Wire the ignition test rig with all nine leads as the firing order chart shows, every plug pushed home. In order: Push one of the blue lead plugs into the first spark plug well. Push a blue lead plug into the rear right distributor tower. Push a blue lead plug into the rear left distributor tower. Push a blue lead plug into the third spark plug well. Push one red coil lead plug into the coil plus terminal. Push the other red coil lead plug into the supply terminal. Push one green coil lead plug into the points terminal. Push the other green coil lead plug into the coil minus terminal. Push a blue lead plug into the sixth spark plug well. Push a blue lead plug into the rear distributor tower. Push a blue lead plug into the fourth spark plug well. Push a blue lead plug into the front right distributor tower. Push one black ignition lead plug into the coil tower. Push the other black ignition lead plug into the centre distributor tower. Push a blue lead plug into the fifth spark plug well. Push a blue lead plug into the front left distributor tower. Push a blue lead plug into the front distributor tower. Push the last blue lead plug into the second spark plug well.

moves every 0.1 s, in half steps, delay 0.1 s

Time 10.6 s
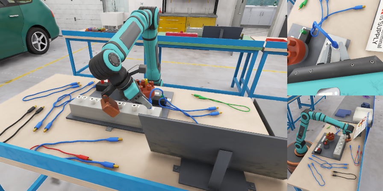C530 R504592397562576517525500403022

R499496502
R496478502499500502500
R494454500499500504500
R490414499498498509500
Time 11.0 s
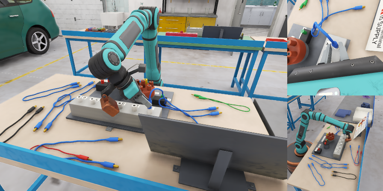C530 R503590397562577517525500403022

R487384500497496513500
R493360502493486518500
R505356507490474523508
R522382514488456529500
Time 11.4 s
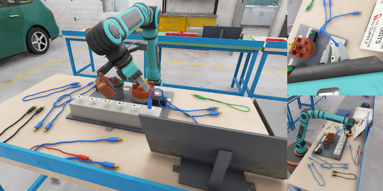C530 R502570396555582517530500405023

R537418519487444531500
R551462523482434530500
R559490524481432526500
R563512528478430523500
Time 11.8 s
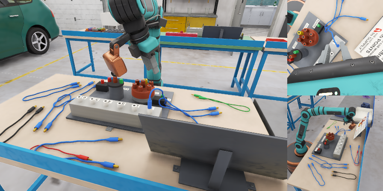C530 R510557400528593523565500424030

R565524529477430520500
R566532528474430518500
R566534528473430513500
R566534528471430509500
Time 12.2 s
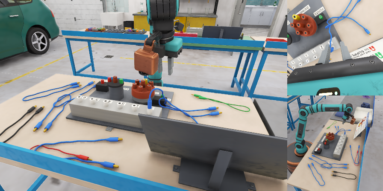C530 R522562404508598517591500458030

R567534529469430508500
R567534529469430505500
R567534529469430502500
R567534529469432497500
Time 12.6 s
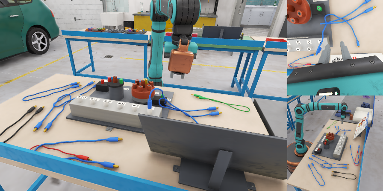C530 R532568408500600502600500495030

R567534529470432492500
R568534532469432490500
R568534532471430488500
R568534532473430485500
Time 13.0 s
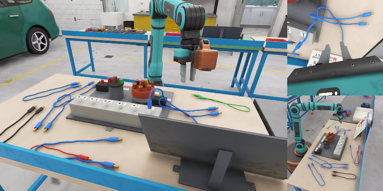C530 R546576414508598483590500543030

R568532532474430481500
R568534532477430478500
R569534533480430475500
R568534535484430473500
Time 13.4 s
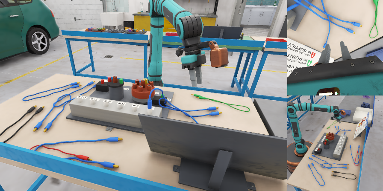C530 R559582419528593477564501577030

R566534533485430471500
R566534533489430470500
R566538533492430469500
R566544533496430468500
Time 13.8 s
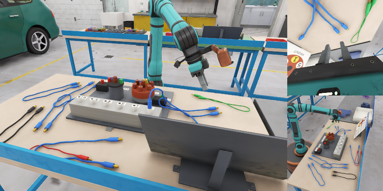C530 R569588424548586484530500595030

R563552534499432467500
R559564532502436467500
R553578530505442473500
R538580520504458480500
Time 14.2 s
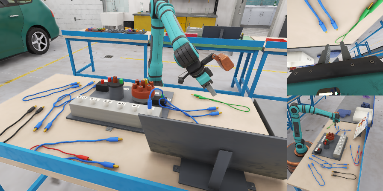C530 R582600430566574509485500599030

R519570511505476488500
R506542505
R500518503
hold
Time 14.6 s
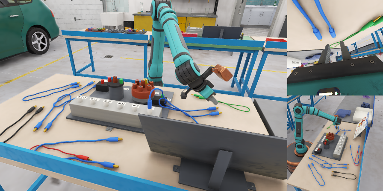C530 R584610431568571518475500597030

R499498502500500500500
hold
R499498502
R500514503
R500536503
R502550501
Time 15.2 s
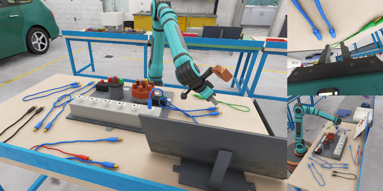C530 R584612431568571518475500597030

R500552500
R499534502
hold
hold
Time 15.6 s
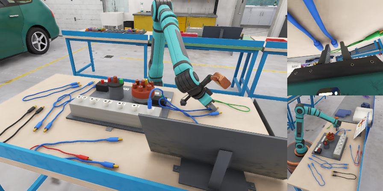C530 R585620431568571518475499597030

R500496503499500502470
hold
hold
hold
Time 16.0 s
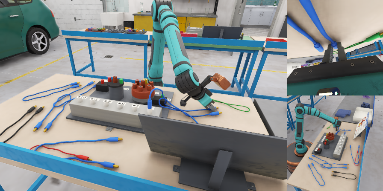C530 R585620431568571518475500597015

hold
hold
R499476502
R497452503
R492412506499500502500
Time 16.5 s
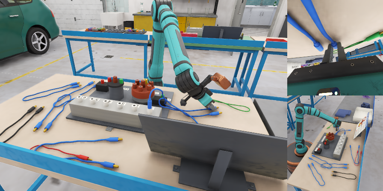C530 R585619431568571518475500597015

R484384513498500506500
R467366527495500515500
R448366542492500525500
R424380561490500536500
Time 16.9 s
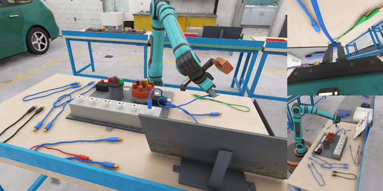C530 R581599434564575517475500597015

R405396574488500545500
R389416584486500554500
R376434589485500561500
R363448583482500567500
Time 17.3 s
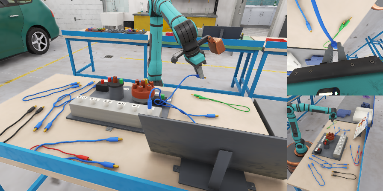C530 R562580449537593509475501597015

R352456571481500571500
R342462546481500574500
R336468525481502574500
R332478496481502574500
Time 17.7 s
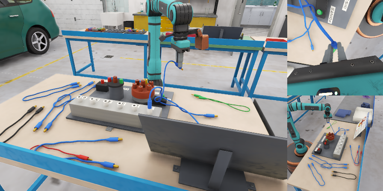C530 R535573458495600498475501597015

R331486473481500574500
R332496453481500574500
R335504443481500571500
R353518444482500564500
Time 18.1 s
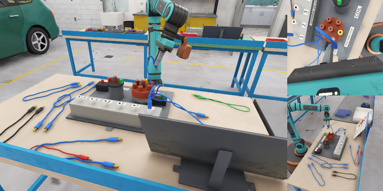C530 R505572452454588488476501597015

R373532451487498555500
R414546468490498539500
R452550482495498522500
R482538493
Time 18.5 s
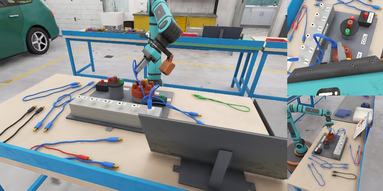C530 R487579446433572482475501597015

hold
hold
hold
hold
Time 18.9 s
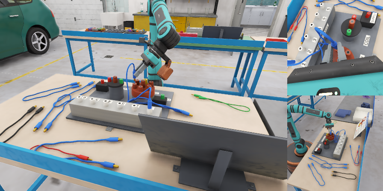C530 R487581445433572482475500597015

R500498503499500502500
R500500503
R500504503
R499510502500502500500
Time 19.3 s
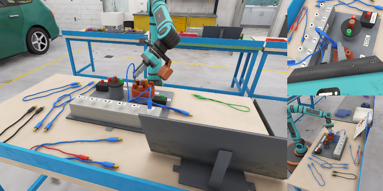C530 R487581445432571482475501597015

R499514502
R499516502
R500518503
R500518503
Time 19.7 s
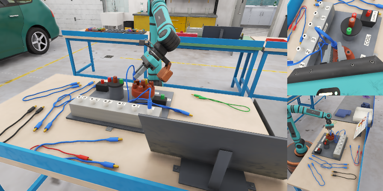C530 R487585445432571482476501597015

R500514503
hold
hold
hold
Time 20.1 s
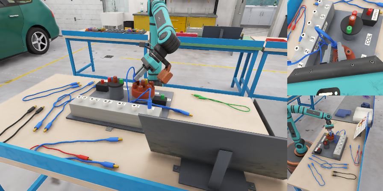C530 R487586445432571482476501597015

R499514502503500497500
R499526502
R499538502502500494500
R499540502502500494500
R497540500
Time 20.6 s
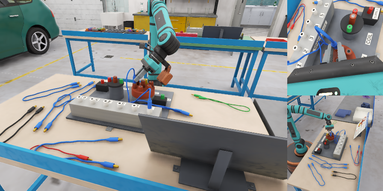C530 R487588445432571482476501597015

R497532500
R499516502504500495500
R499504502503500497500
R499498502501500498500
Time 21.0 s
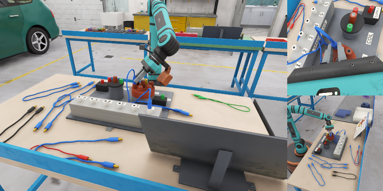C530 R487589445432571482475501597015

R500494503
R500492503
hold
hold
R500492503499500502510
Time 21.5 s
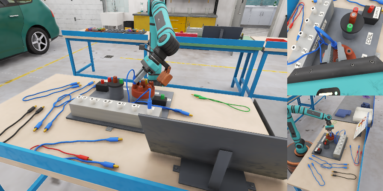C530 R487589445432572483475500597015

R500492503499500502508
hold
hold
R507492504
R522476508
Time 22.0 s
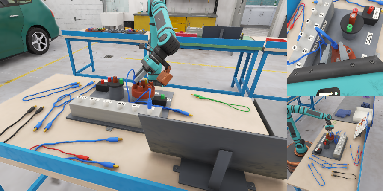C530 R487588445432571482475500597023

R544452514
R567426521
R583404524
R593390527
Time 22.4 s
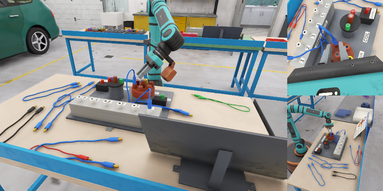C530 R493582447432571482475500597023

R582394502503502490508
R561414460508504470500
R539446412513508451500
R528476379515510436500
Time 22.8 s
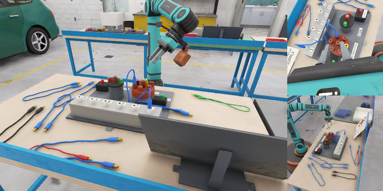C530 R509562445439578485476500597031

R520496369515510431500
R513506369514510428500
R496516373513510427500
R479530377512510428500
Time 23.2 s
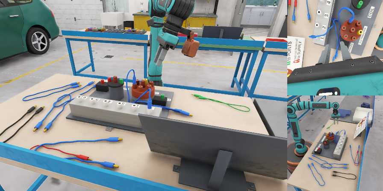C530 R512561425471596495482500598031

R457544384509510428500
R435556394509508431500
R418564405508508433500
R407572418507508437500
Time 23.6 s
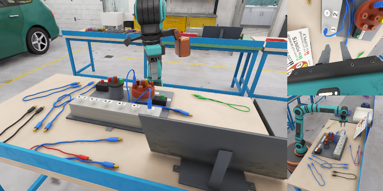C530 R505570402520598503488500599031

R401576428504508443500
R399578434504508446500
R399582439503508450500
R403588441503508450500
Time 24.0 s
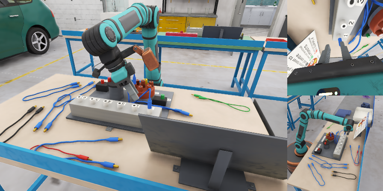C530 R489581390550587504492500600031

R414594447502506457500
R427602456503504463500
R448596468501502474500
R472580484500502484500
